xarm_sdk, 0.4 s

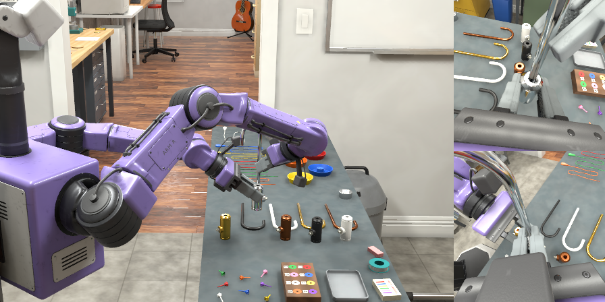R 653 -217 230, 21 77 -60, 96 -27 -1, 8. L 655 -202 146, 47 -67 -58, -82 -57 -1, 29. Camera -674 -1044 814, 77 55 -33, 58 -81 1
right.set_servo_cartesian([652.9, -217.4, 229.7, -179.3, -53.2, 74.0])
right.set_gripper_position(71)
left.set_servo_cartesian([655.0, -202.0, 145.6, -179.3, -54.6, -56.0])
left.set_gripper_position(266)

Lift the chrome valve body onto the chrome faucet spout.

right.set_servo_cartesian([652.6, -218.3, 215.9, -179.2, -53.4, 73.8])
right.set_gripper_position(0)
left.set_servo_cartesian([654.9, -202.1, 146.1, -179.3, -54.7, -56.0])
left.set_gripper_position(0)
